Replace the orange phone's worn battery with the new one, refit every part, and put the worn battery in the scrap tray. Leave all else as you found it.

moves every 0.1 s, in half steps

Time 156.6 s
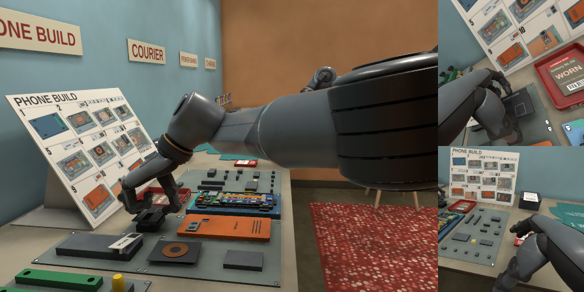C513 R549543483482585450405499533096t517487622i529606623m506607625r482607621e669502495 L464564389502600505600498501026t517483608i527425609m506456570r487459563e534510307

hold
hold
hold
L510488508
L522476520
L545478538
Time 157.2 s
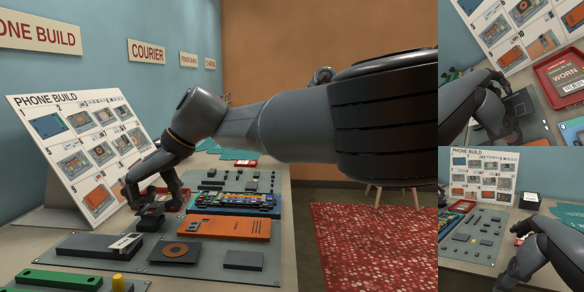C513 R549543483482585450405499533096t517487622i529606623m506607625r482607621e669502495 L467562391502600505600498501026t517483608i527425609m506456570r487459563e534509308

L562486554
L573494565500502500500e491502531
L576498568501502503500e491502537
L576504568e492506540
L568506561e493510543
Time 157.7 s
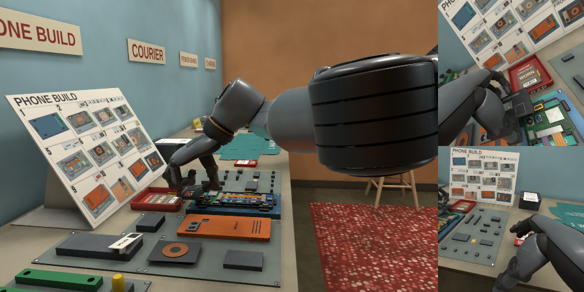C513 R549543483482585450405499533096t517487622i529606623m506607625r482607621e669502495 L485560408500600505600500500026t517483608i527425609m506456570r487459563e532510316

L551514545e496508531
L530516528
L512512512
hold
L501500498
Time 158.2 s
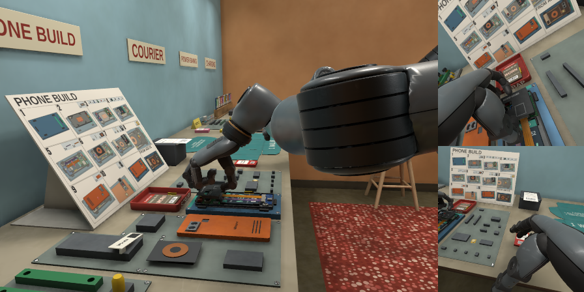C513 R549543483482585450405499533096t517487622i529606623m506607625r482607621e669502495 L493563415501600505600499500026t517483608i527425609m506456570r487459563e531511321

hold
L500500500
L500506500
L500514500
L500516500
L500512500
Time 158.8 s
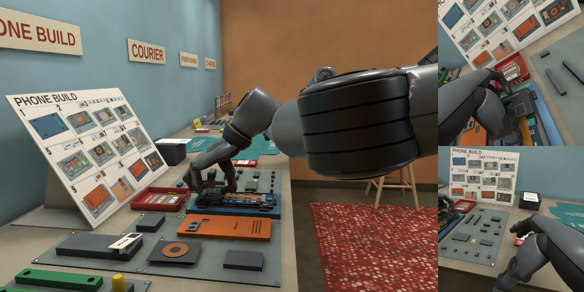C513 R549543483482585450405499533096t517487622i529606623m506607625r482607621e669502495 L493565415501600505600499500026t517483608i527425609m506456570r487459563e531512321

L500512500502500501500
L500516500
L501522498
L501526498
L500526500
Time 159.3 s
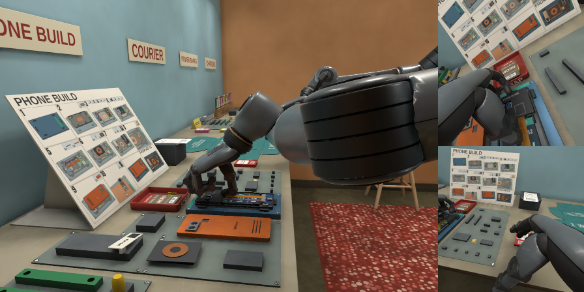C513 R549543483482585450405499533096t517487622i529606623m506607625r482607621e669502495 L493566415499600507600501500026t516483607i527425609m506456570r487459563e532514321

L500524500
L500512500
L500500500
L500496500
hold
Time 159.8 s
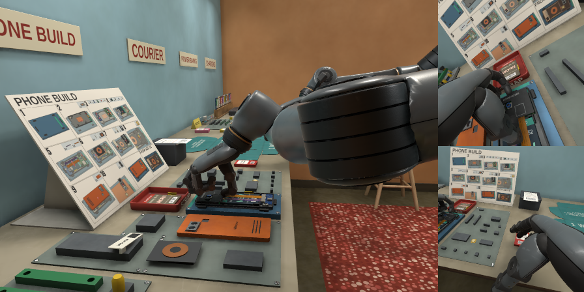C513 R549543483482585450405499533096t517487622i529606623m506607625r482607621e669502495 L493566415501600506600499500026t516483608i527425609m506456570r487459563e531514321

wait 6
L500496500
hold
hold
Lt501496499i500504499
Lt501499500i500501500m500500502r500501501
Lt501503501i500497501m500500504r500501503
Lt501504501i501495501m500500505r500501504
Lm500500503
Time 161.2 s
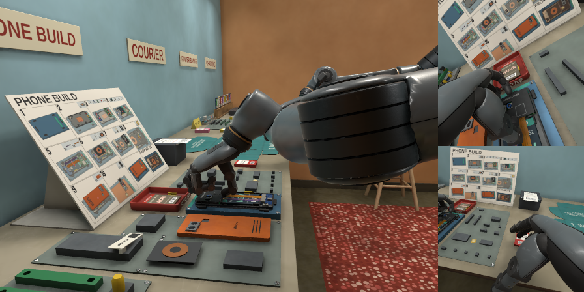C513 R549543483482585450405499533096t517487622i529606623m506607625r482607621e669502495 L493566415500600506600500499029t517485609i527423610m506456574r487460565e531513321

hold
hold
hold
L500494500
L502480501
L500478500
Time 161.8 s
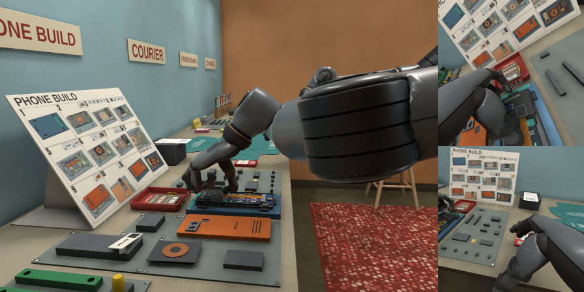C513 R549543483482585450405499533096t517487622i529606623m506607625r482607621e669502495 L493564415501600506600499500032t517487609i527420611m506456575r487460567e531513321

L501488498
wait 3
L500500500
hold
hold
L498502499
hold
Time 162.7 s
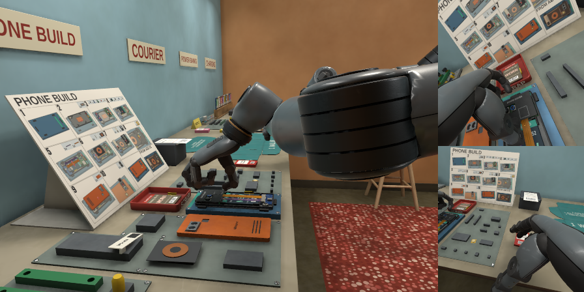C513 R549543483482585450405499533096t517487622i529606623m506607625r482607621e669502495 L493562415501600506600499500032t517487609i527420611m506456575r487460567e531512321

L500500500
hold
L501498503t500497498i500503498
L510492513t500492498i499509498
L522484526498498499500t500488499i499512499e496486526
L538486548498494499500t500488500i499512500
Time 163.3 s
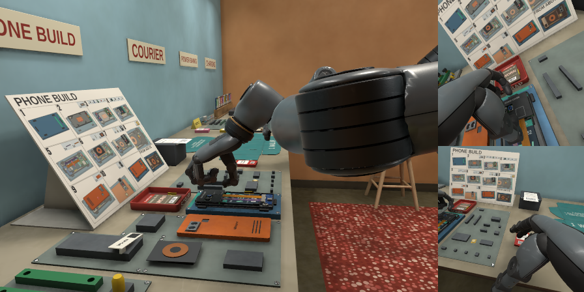C513 R549543483482585450405499533096t517487622i529606623m506607625r482607621e669502495 L495561418501600506600499500021t517480608i526428609m506456575r487460567e531511324

L550490566496492500500i499511500
L561496577496492500500t500495500i500505500
L563498583496490500500t500496500i500504500
L563502583496490498500t500502500e518498598
L564506581498492499500t500503498i500505498m500500499r500500499e524496599
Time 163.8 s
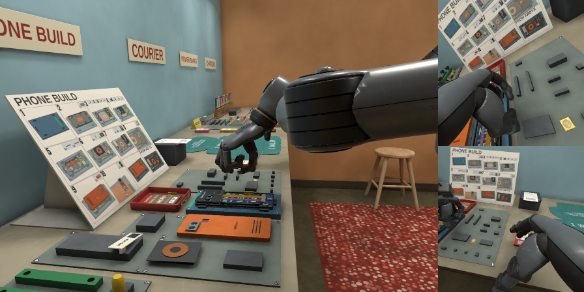C513 R549543483482585450405499533096t517487622i529606623m506607625r482607621e669502495 L510560438501600502600499509006t518470608i525439609m506456575r487460567e533511347

L560516575497492501500t500500499i500501500m500500501r500499500
L552524567497492501500t500496500m500500501r500500501
L534532544r500500501
L516536520500498500500t500500499i500501500m500500499
L503524503t500497498i499504498m500500497r500500498
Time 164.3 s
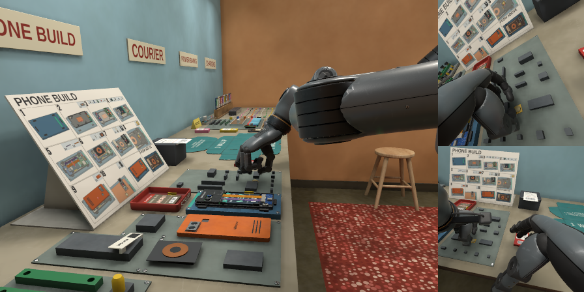C513 R549543483482585450405499533096t517487622i529606623m506607625r482607621e669502495 L522567452501600500599499514004t518469608i525440609m506456575r487460567e540514364

R499498497 Lt500499500i500499500m500500499r500500499
Lm500500501
Lr500500501
L500500500
L500506500
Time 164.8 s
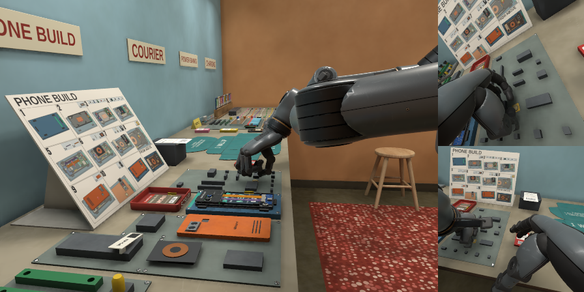C513 R549543483482585450405499533096t517487622i529606623m506607625r482607621e669502495 L522568452501600500599499514004t517468608i525439609m506456575r487460567e540515364

L500512500
L500514500
L500512500
hold
hold
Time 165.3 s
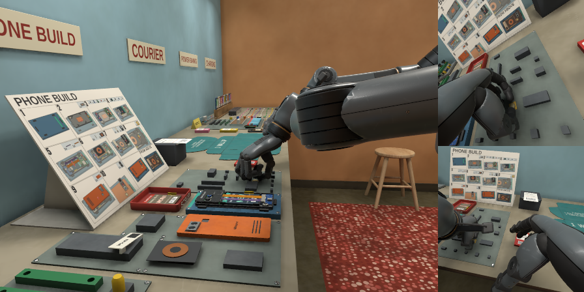C513 R549543483482585450405499533096t517487622i529606623m506607625r482607621e669502495 L522571452501600500599499514004t517468608i525439609m506456575r487460567e541516364

hold
Lt500495500i500505500
hold
Lt500495500i500505500
Lt500501500i500501500
Lt501498498i500503498m500500499r500500499
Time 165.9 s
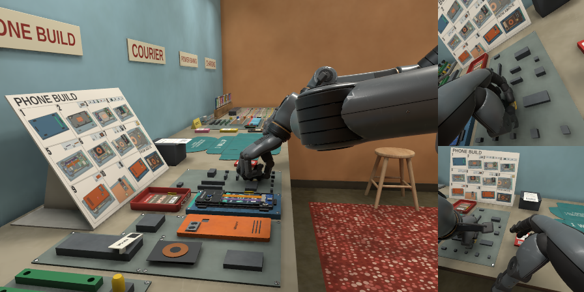C513 R549543483482585450405499533096t517487622i529606623m506607625r482607621e669502495 L522570452501600500599499514000t517465608i525443610m506456575r487460567e541516364

Lt501495497i500506496m500500497r500500497
Lt501493496i499507495
Li500507496m500500497r500500497
Lt501492496m500500497r500500497
Lm500500497r500500497
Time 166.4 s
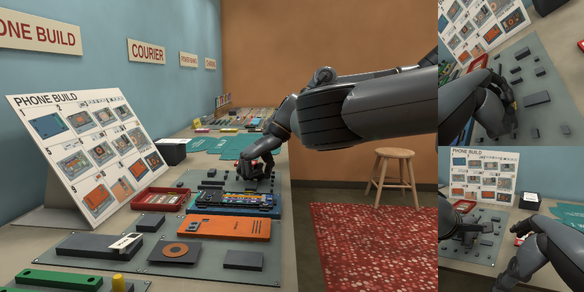C513 R549543483482585450405499533096t517487622i529606623m506607625r482607621e669502495 L522570452501600500599499514000t517465607i525443609m506456571r487460563e541516364

Lm500500497r500500497
hold
L500498500m500500497r500499497
L500494500
L501486498t502492496m500500497r500499498
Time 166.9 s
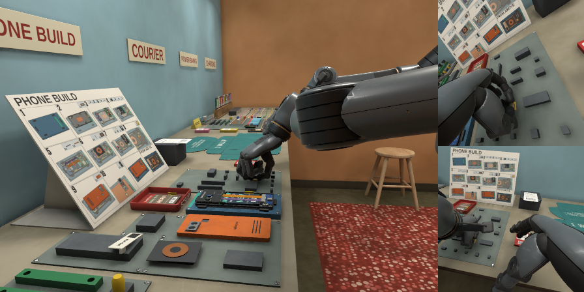C513 R549543483482585450405499533096t517487622i529606623m506607625r482607621e669502495 L522570452501600500599499514000t516465607i525443609m506456567r487459558e541516364

L501480498
L500482500m500499498r500499499
hold
hold
hold
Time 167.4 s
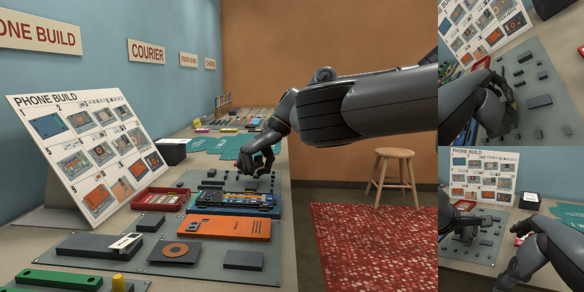C513 R549543483482585450405499533096t517487622i529606623m506607625r482607621e669502495 L522567452501600500599499514000t516465607i525443609m506455564r487458557e540515364

L493482491e492484492
L484466476e481464477
L462466450e469458448
L446478426500502500500e464468425
L435488410
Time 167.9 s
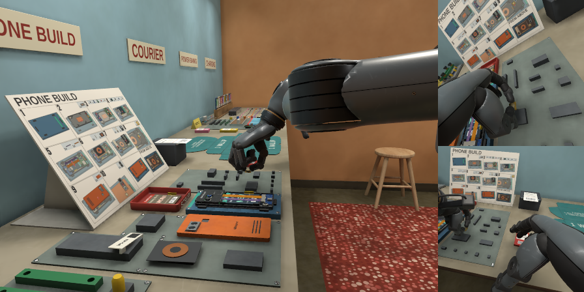C513 R549543483482585450405499533096t517487622i529606623m506607625r482607621e669502495 L515561443500600501599500513000t516465607i525443609m506455564r486458557e535508354

L433496407500504500500
L435502410
L441506417500502500500
L453512435e496500438
L471518460e500500459
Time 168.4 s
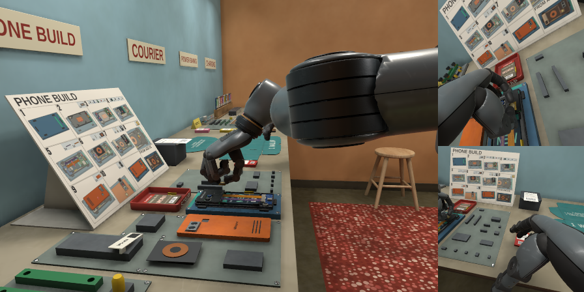C513 R549543483482585450405499533096t517487622i529606623m506607625r482607621e669502495 L498562420500600501599500511000t516465607i525443609m506455564r486458557e530508331

L486512481e500502485
Le500500494
L500500500500502500500
hold
L500500500
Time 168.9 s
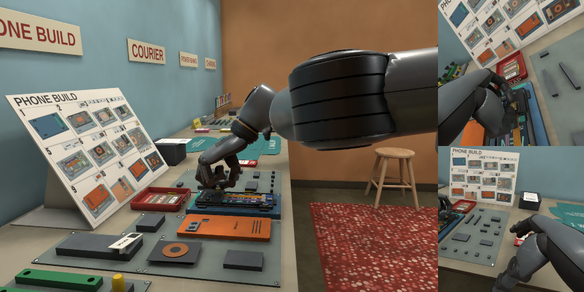C513 R549543483482585450405499533096t517487622i529606623m506607625r482607621e669502495 L497563418500600501599500510000t516465607i525443609m506455564r486458557e530508329

hold
L499504502502498496500
L500508500500498494500t503492496m500500499r500499499
L500510500
L500510500
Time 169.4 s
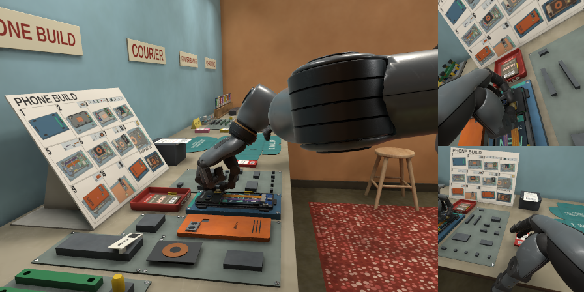C513 R549543483482585450405499533096t517487622i529606623m506607625r482607621e669502495 L497565418503600501599497511000t517465607i525443609m506455563r486457556e530508329

L500514500
L500516500
L500522500
L500526500
L500524500
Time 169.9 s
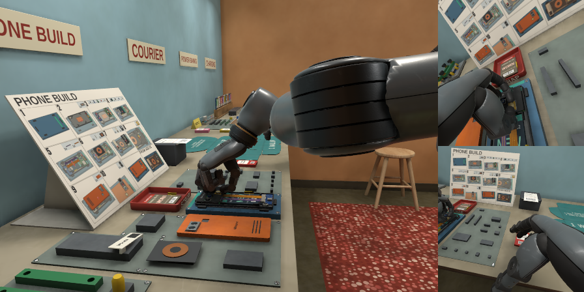C513 R549543483482585450405499533096t517487622i529606623m506607625r482607621e669502495 L497566418502600502599498511000t517466606i525443608m506455563r486457556e531509329

Lt501492498
L500516500
L500508500
L500500500
L500494500
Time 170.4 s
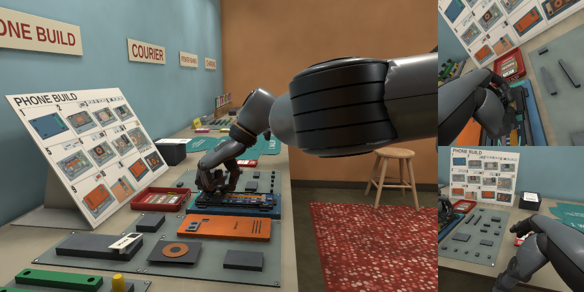C513 R549543483482585450405499533096t517487622i529606623m506607625r482607621e669502495 L497566418503600501599497511000t517466607i525443608m506455563r486457556e530509329

R500500500
hold
L500496500
hold
hold
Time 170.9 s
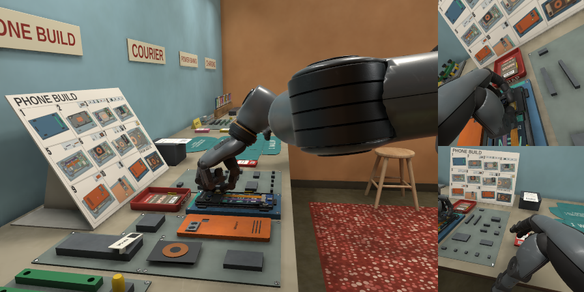C513 R549543483482585450405499533096t517487622i529606623m506607625r482607621e669502495 L497565418503600501599497511000t516465607i525443609m506455563r486457556e530509329

R498500499
L501504498
L501510498
L500516500
L500520500
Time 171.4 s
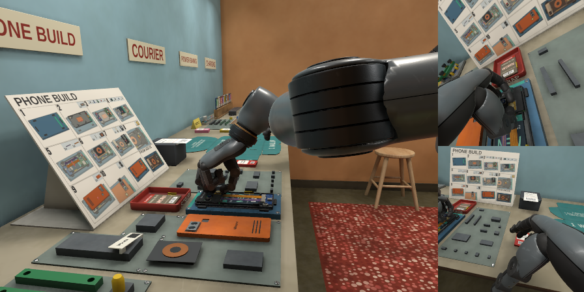C513 R549543483482585450405499533096t517487622i529606623m506607625r482607621e669502495 L497566418503600501599497511000t516465607i525443609m506455563r486457556e530509329

L501526498
L501532498
R497502501 L500534500
hold
R497504503 L500526500e500504504
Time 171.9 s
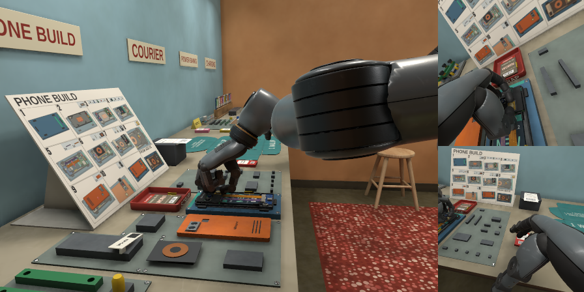C513 R549543483482585450405499533096t517487622i529606623m506607625r482607621e669502495 L497566418502600502599498511000t516466606i525443607m506455563r486457556e531510329

L500518500e499496502
L500508500
L501498498
L500494500
L500494500
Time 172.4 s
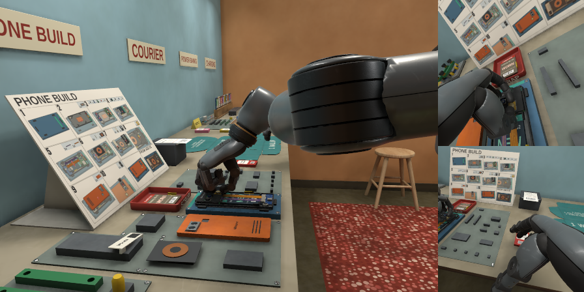C513 R549543483482585450405499533096t517487622i529606623m506607625r482607621e669502495 L497566418503600501599497511000t516465607i525443609m506455563r486457556e530509329

hold
Lt502492496i499508495
R498500499
L501496498
hold
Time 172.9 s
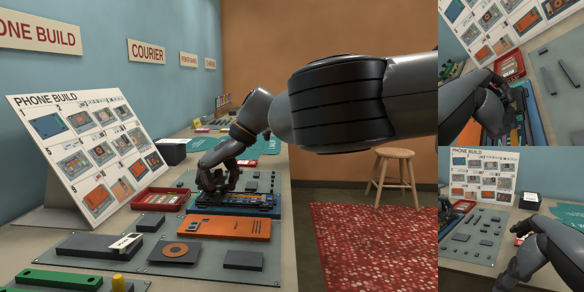C513 R548543483482585450405500533096t517487622i529606623m506607625r482607621e669502495 L497565418503600501599497511000t516465608i525443609m506455563r486457556e530509329

R503498499
hold
hold
Lt501496498i500504498
L500502500t500500501i500500501
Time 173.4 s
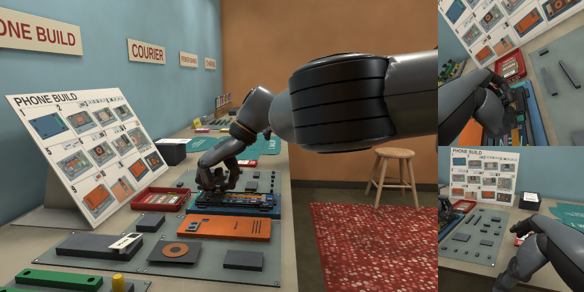C513 R549543483482585450405499533096t517487622i529606623m506607625r482607621e669502495 L497565418503600501599497511000t516465608i525443609m506455563r486457556e530508329

Lt500501500i500499500
Lt500502500i500498500
Lt500504500i500496500m500500501r500501501
Lt500502500i500497500m500501505r500501505
Lt501501500m500502507r500501505
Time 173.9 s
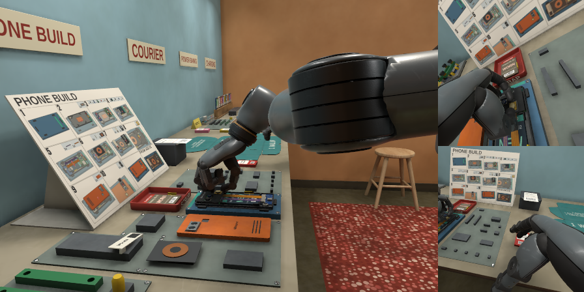C513 R549543483482585450405499533096t517487622i529606623m506607625r482607621e669502495 L497565418503600501599497511004t516468608i525440609m506456566r487458559e530508329

Lm500501508r500501505
Lm500500506r500501505
Lm500499504r500501505
L500492500r500501504
L500480500m500500502
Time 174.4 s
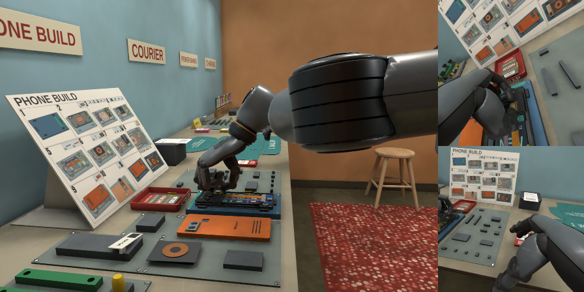C513 R549543483482585450405499533096t517487622i529606623m506607625r482607621e669502495 L497564418503600501599497511004t517468608i525440609m506456574r487459566e530508329

L500478500m500500501
L502488501
hold
hold
hold
L500498500500504500500
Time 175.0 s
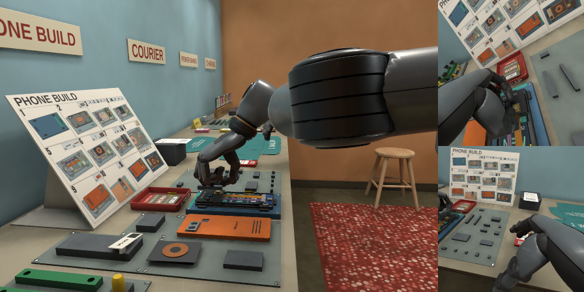C513 R549543483482585450405499533096t517487622i529606623m506607625r482607621e669502495 L497562418503600501599497511004t517468608i525440609m506456575r487460567e530507329

L498498499499510502500
L498500499499514502500
R500500500 L498502499499516502500
L498502499499516502500
L501504498499512502500
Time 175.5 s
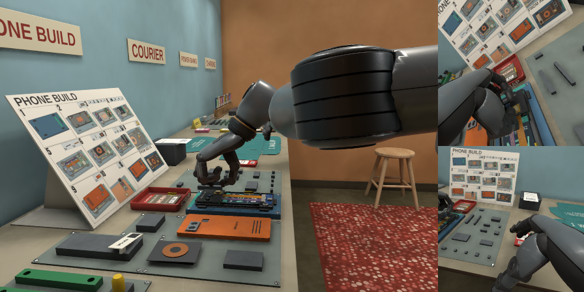C513 R549543483482585450405499533096t517487622i529606623m506607625r482607621e669502495 L496562418501600500600499498004t517468608i525440609m506456575r487460567e530507326

hold
hold
hold
L500506500
L498512499500502500500
L500514500
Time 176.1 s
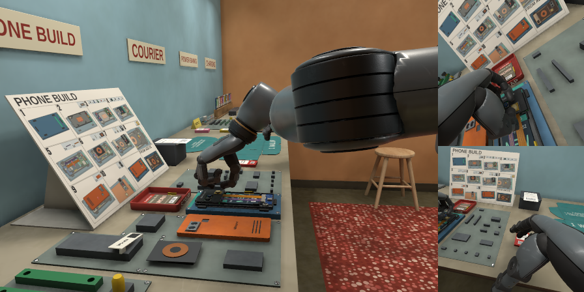C513 R549543483482585450405499533096t517487622i529606623m506607625r482607621e669502495 L496563418501600500600499496004t517468608i525440609m506456575r487460567e530508326

L500512500500500500500
hold
L500502500
hold
hold
Lt500495500i499505500
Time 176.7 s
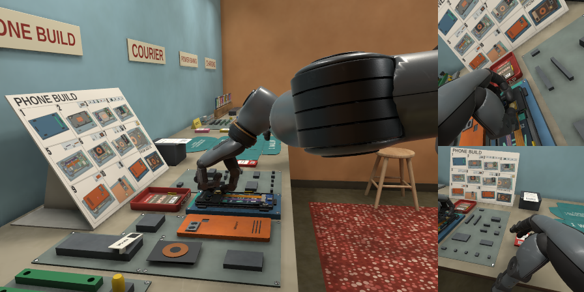C513 R549543483482585450405499533096t517487622i529606623m506607625r482607621e669502495 L496565418501600500600499496003t517468608i525440609m506456575r487460567e530508326

hold
Li500506500
Lt500501500
Lt501498498i500503497
Lt501494497i499505496m500500497r500500497
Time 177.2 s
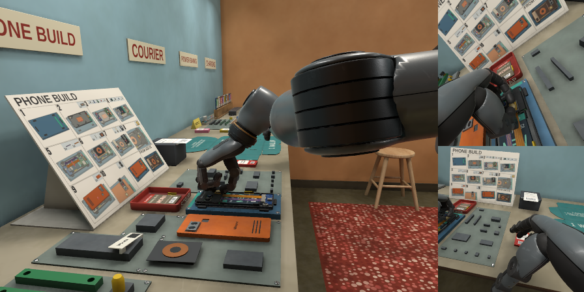C513 R549543483482585450405499533096t517487622i529606623m506607625r482607621e669502495 L496565418501600500600499496000t517466608i525444609m506456575r487460567e530508326

Lt502491495i500507495
Lm500500497r500500497
Lt502491496m500500497r500500497
Lm500500497r500500497
Lm500500497r500500497
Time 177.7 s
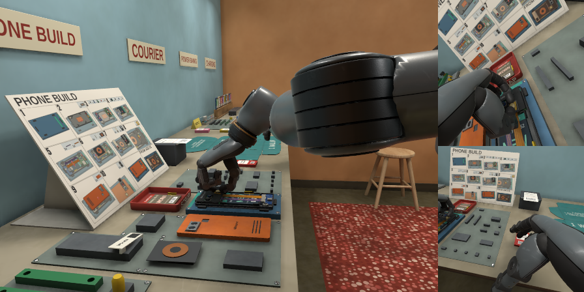C513 R549543483482585450405499533096t517487622i529606623m506607625r482607621e669502495 L496565418501600500600499496000t517466608i525444609m506456569r487460561e530508326

hold
L500496500m500500497r500499497
L500492500
L500486500
L500482500m500500497r500499498e499482497
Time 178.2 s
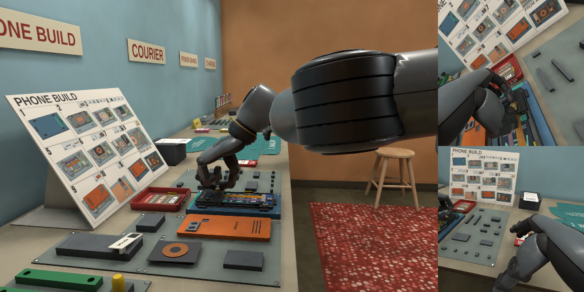C513 R549543483482585450405499533096t517487622i529606623m506607625r482607621e669502495 L496563418501600500600499496000t517466608i525444609m506456566r487459558e530508326

L501482498e499482497
Le499492502
hold
L500502500
hold
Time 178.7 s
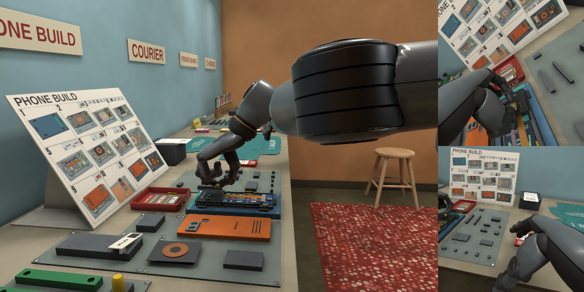C513 R549543483482585450405499533096t517487622i529606623m506607625r482607621e669502495 L496561418501600500600499496000t517466608i525444609m506456564r487458556e530505325

L500500500501496498500
L500498500502490496500
L500504500502486496500
L500512500500486496500
L500514500501490498500
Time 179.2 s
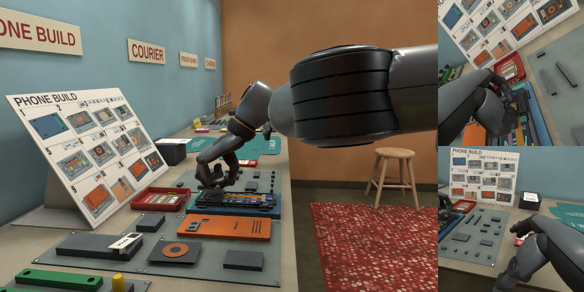C513 R549543483482585450405499533096t517487622i529606623m506607625r482607621e669502495 L496563418504600501600496505000t517466608i525444609m506456564r487458556e530507327

hold
hold
hold
L502506501499500497500
L500512500500500494500
L500514500
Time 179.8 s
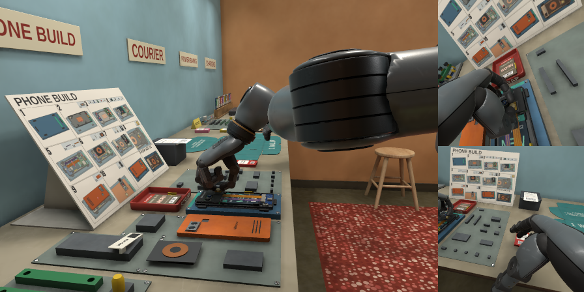C513 R549543483482585450405499533096t517487622i529606623m506607625r482607621e669502495 L497565418506600501600494506000t517466608i525444609m506456564r487458556e530508328

L500514500
L500516500
L502522501
L500530500
L500536500
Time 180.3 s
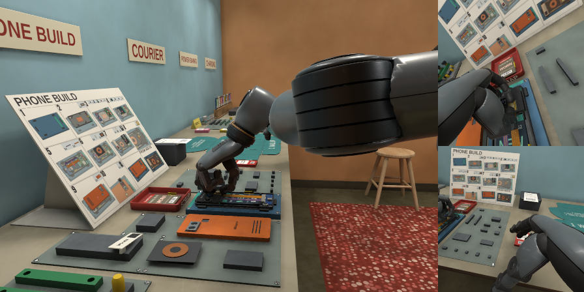C513 R549543483482585450405499533096t517487622i529606623m506607625r482607621e669502495 L496566418505600502600494506000t517466607i525444608m506456564r487458556e531509328

hold
hold
L502524501
L502514501
L502504501
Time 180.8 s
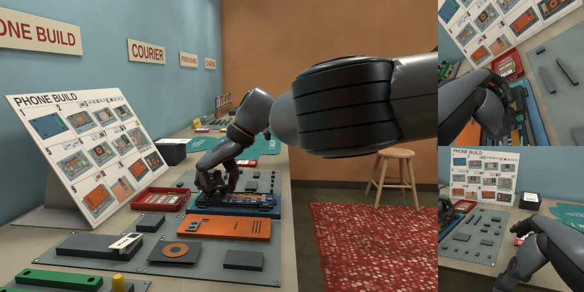C513 R549543483482585450405499533096t517487622i529606623m506607625r482607621e669502495 L496566418506600502600494506000t517467606i525444608m506456564r487458556e531509328

L502496501
L502496501
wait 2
Lt501496498i500505498
L500498500t500501500i500501500
Li500499500
Lt500502500i500498500
